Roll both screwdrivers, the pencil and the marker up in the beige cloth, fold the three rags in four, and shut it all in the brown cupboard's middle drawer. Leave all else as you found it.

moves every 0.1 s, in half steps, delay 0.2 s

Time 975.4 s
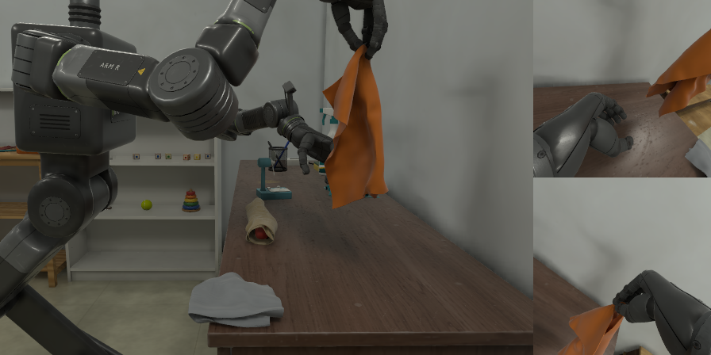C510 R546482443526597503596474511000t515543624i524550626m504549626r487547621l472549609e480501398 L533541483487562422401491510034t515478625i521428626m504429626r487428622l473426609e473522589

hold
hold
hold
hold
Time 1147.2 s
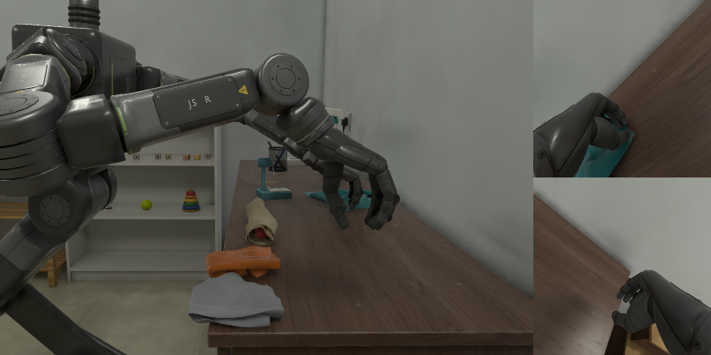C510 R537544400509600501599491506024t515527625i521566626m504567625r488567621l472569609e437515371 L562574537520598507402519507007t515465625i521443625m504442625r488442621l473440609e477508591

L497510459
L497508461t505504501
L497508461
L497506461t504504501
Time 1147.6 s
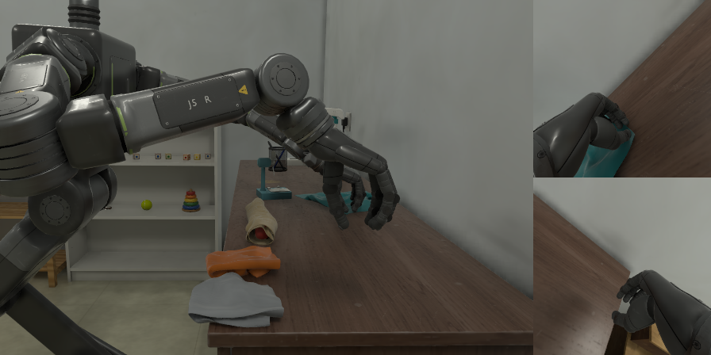C510 R537545400509600501599491506024t515527625i521566626m504567625r488567621l472569609e437515371 L562574529519598507402519507007t516465625i521443625m504442625r488442621l472440609e479509586

L497506461
L497506461t503504501
L496506464t502503501
L497506468
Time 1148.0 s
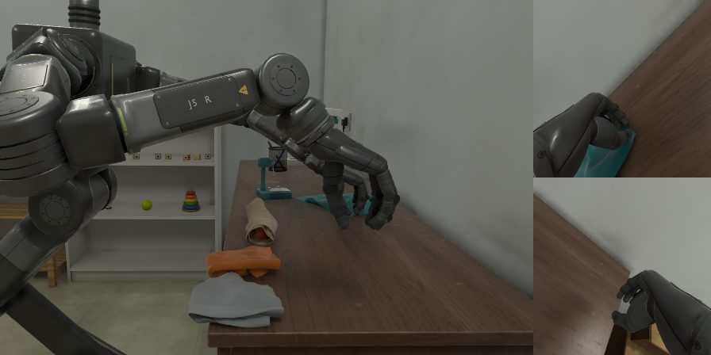C510 R537545400509600500599491506024t515527625i521566626m504567625r488567621l472569609e437515371 L562574523519598507402519507008t517465625i521443625m504442625r488442621l472440609e481510580

L497506476
L498506484
L497506490t501502500
hold
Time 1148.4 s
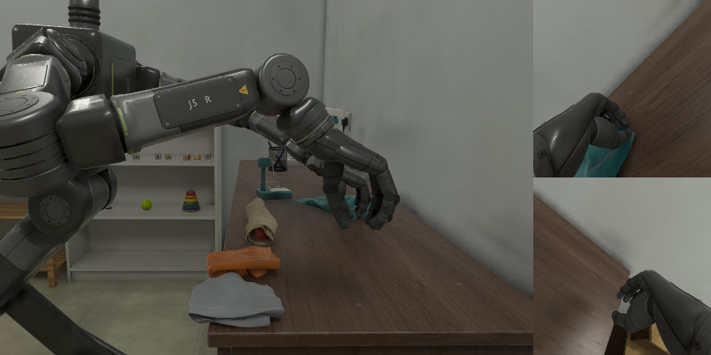C510 R538545400509600501599491506024t515527625i521566626m504567625r488567621l472569609e437515371 L562574516519598507402519507007t516465625i521443625m504442625r488442621l472440609e482511576

hold
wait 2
L498504499500502500500t501502501
L496504495
L498504484
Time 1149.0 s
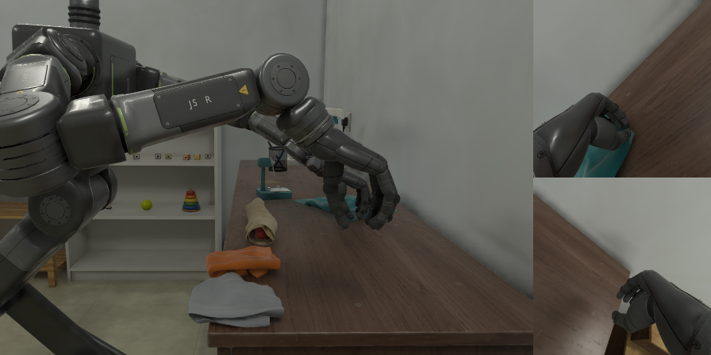C510 R538544400509600501599491506024t515527625i521566626m504567625r488567621l472569609e437515371 L562574515519598507402519507007t515464624i521443625m504442625r488442621l472440609e482511576

L497504476500502500500
L497504468
L496504466500504500500
L497504461
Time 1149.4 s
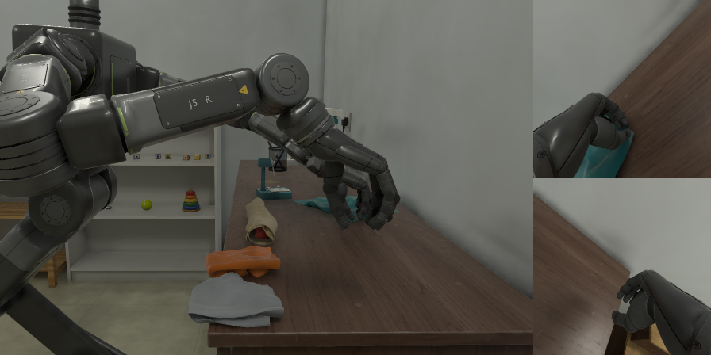C510 R538545400509600501599491506024t515527625i521566626m504567625r488567621l472569609e437515371 L562575512519598507402519509006t515464624i521443625m504442625r488442621l472440609e483512573

L498504463499504498500
L497506461499504498500
L498506463500504500500
L495506462500504500500
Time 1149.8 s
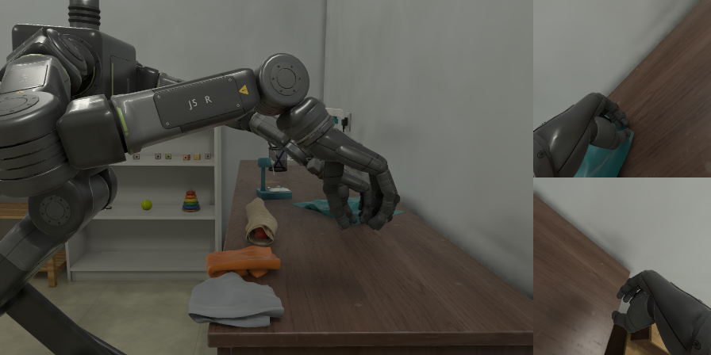C510 R538545400509600500599491506024t515527625i521566626m504567625r488567621l472569609e437515371 L562575504520598507403519511006t514463624i521443625m504442625r488442621l472440609e484513567

L495506460500504500500t503504501
L497506461500504500500
L497506461500504500500
L495506462500504500500t504504501
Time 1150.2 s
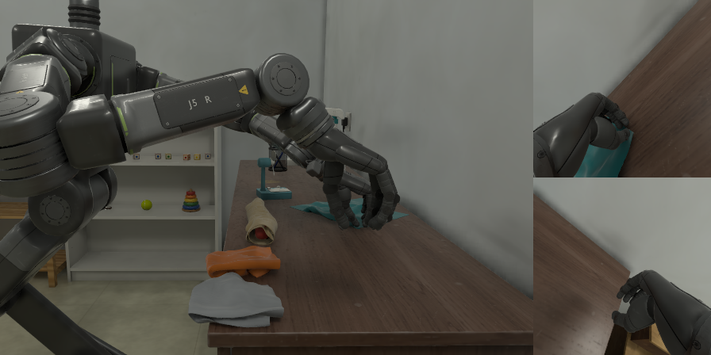C510 R538545400509600500599491506024t515527625i521566626m504567625r488567621l472569609e437515371 L562575496520598506403519514006t514463624i521443625m504442625r488442621l472440609e484513561

L493506462500504500500
L493506462500504500500
L491506463t504504502
L490506463498504501500
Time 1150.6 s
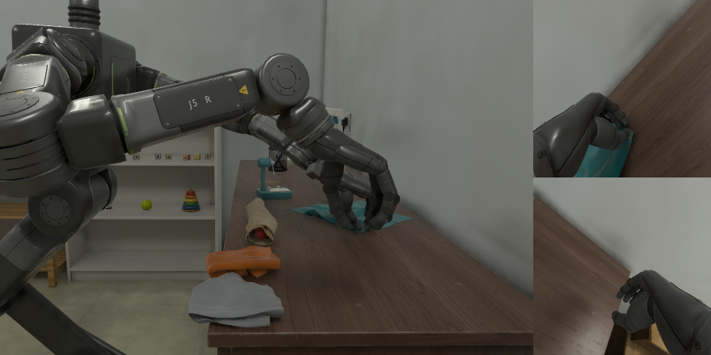C510 R538545400509600501599491506024t515527625i521566626m504567625r488567621l472569609e437515371 L561575490520598506403519516006t515463624i521443625m504442625r488442621l472440609e484514554

L488506464498504501500t504505502
L484506465500504500500
L480506466499504498500
L479508469500504500500t504506501
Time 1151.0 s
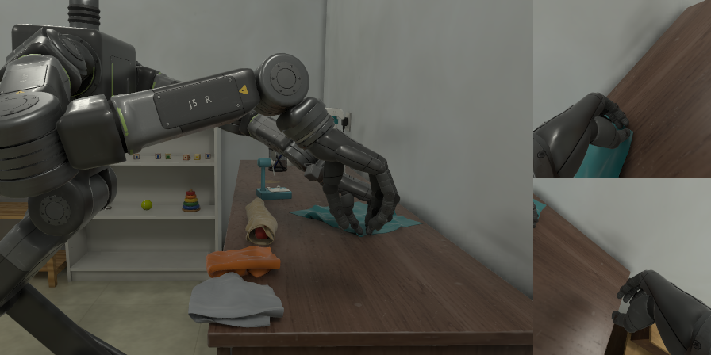C510 R538544400509600500599491506024t515527625i521566626m504567625r488567621l472569609e437515371 L560575481520598505403519518005t515462625i521443625m504442625r488442621l472440609e484515549

L477508469500504500500
L474508468500504500500t503507501
L473508470500504500500
L471508473500504500500
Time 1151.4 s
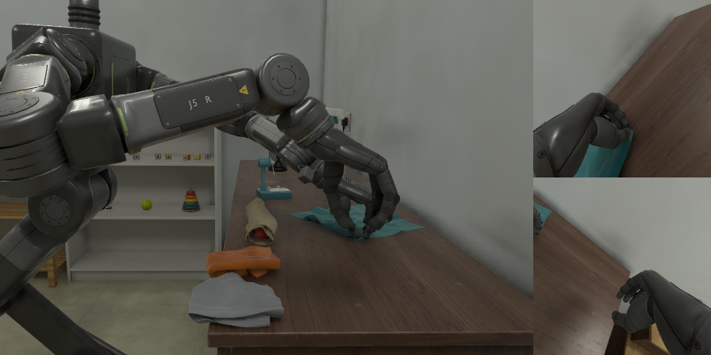C510 R538545400509600501599491506024t515527625i521566626m504567625r488567621l472569609e437515371 L556575476521598505404519520005t516462624i521443625m504442625r488442621l472440609e483515546

L471508473500504500500t503508502
L469510473500504500500
L468510476
L465510479501504502500
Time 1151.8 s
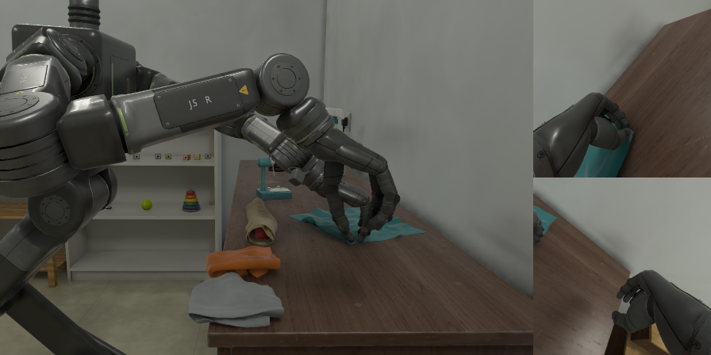C510 R538545400509600501599491506024t515527625i521566626m504567625r488567621l472569609e437515371 L552575470521598504405520523005t515463624i521443625m504442625r488442621l472440609e483516543

L463510479
L462510482t502509503
L460510484t502510503
L461510488
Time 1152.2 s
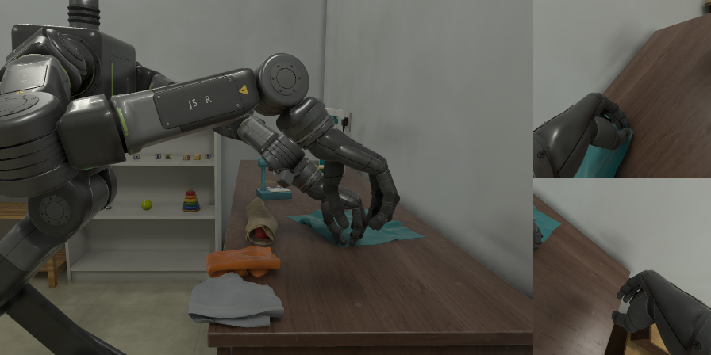C510 R538544400509600501599491506024t515527625i521566626m504567625r488567621l472569609e437515371 L546575466521598504405519525004t515462624i521443625m504442625r488442621l472440609e482517542

L459512489t502512503
L458512491
L456512492
L457512494t503513503
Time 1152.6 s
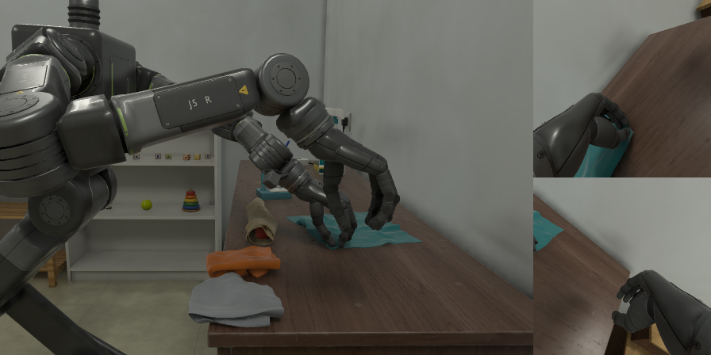C510 R537544400509600501599491506024t515527625i521566626m504567625r488567621l472569609e437515371 L539575462521598504405519525003t515461624i521443625m504442625r488442621l472440609e482519542

L457512494t502514502
L459512495
L463512496t502515503
L472512498
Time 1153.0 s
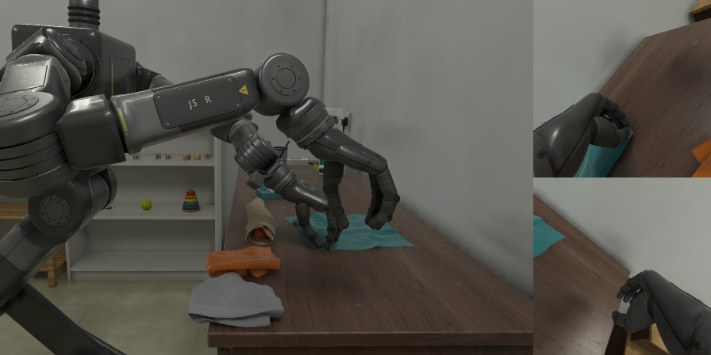C510 R537544400509600501599491506024t515527625i521566626m504567625r488567621l472569609e437515371 L532575461521598504405519525004t515461624i521443625m504442625r488442621l472440609e481520542

L479512500t503514503
L488512501t503514503
hold
Lt503515503
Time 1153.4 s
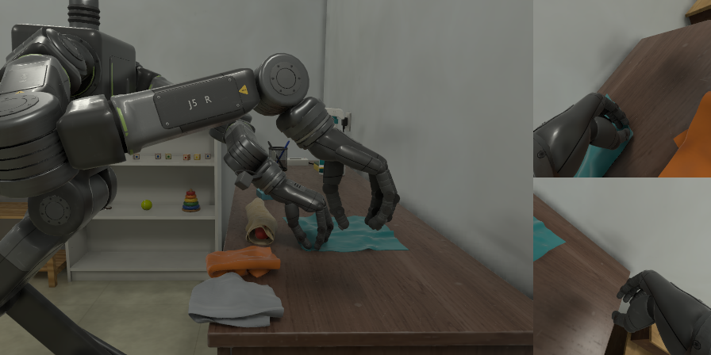C510 R537544400509600501599491506024t515527625i521566626m504567625r488567621l472569609e437515371 L528575460521598504405520525005t515463624i521443625m504442625r488442621l472440609e481521542

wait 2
L495506504
R502498506 L493500504499500502500t503515503e496510501
R503498510 L493484506499500504500
R505498517 L496470507498500507500
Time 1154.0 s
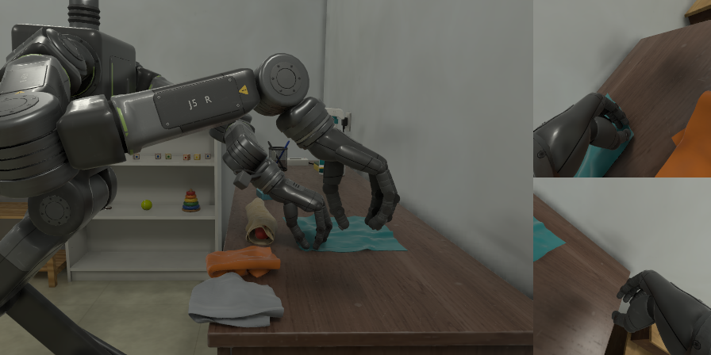C510 R538545400509600501599491506024t515527625i521566626m504567625r488567621l472569609e438515371 L528574460520598504405519525012t516469626i521443625m504442625r488442621l472440609e481521543

R508498527501500502500 L502458516498498507500t501505500
R509498537 L509454524498498507500t498492498
R511500545501500502500 L515458537498496507500t498488498
R511500553501498502500 L521464546498496507500t498489498
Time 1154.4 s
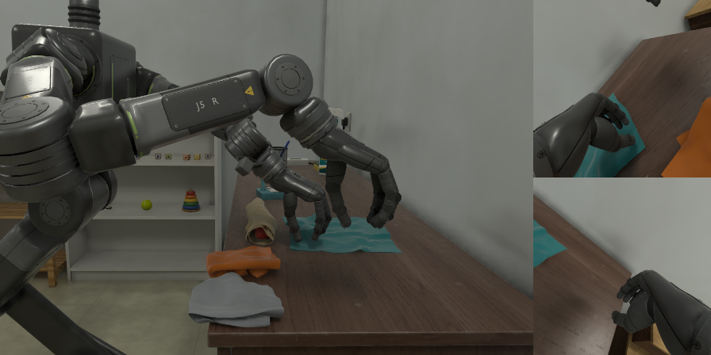C510 R539545404508600501599492506024t515527625i521566626m504567625r488567621l472569609e441517373 L528568462516599503404515524018t517475626i521443625m504442625r488442621l472440609e482519546

R512502555 L523468552498494507500
R512504557502498501500 L526470553497494505500t499497499
R512504557 L526470553495494505500e507480540
R512502557502500501500 L526470553496494507500
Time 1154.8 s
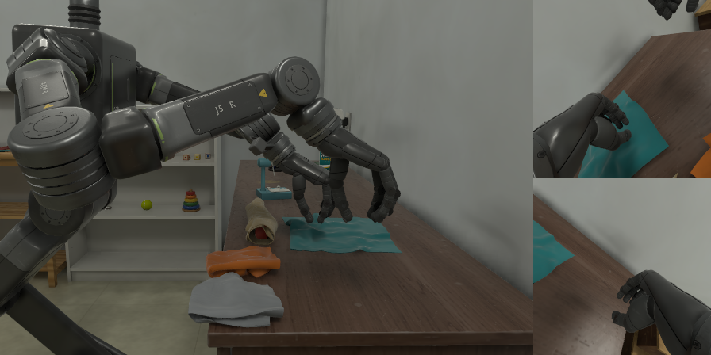C510 R542546414507600502599493507024t515527625i521566626m504567625r488567621l472569609e447521377 L532562471511599502403511520007t515465624i521443625m504442625r488442621l472440609e483516553

R512502557501500502500 L525470551498496507500
R512504557503498503500 L523472552498496507500
R510502557 L524474554497494505500
R511502559 L522478556497494505500
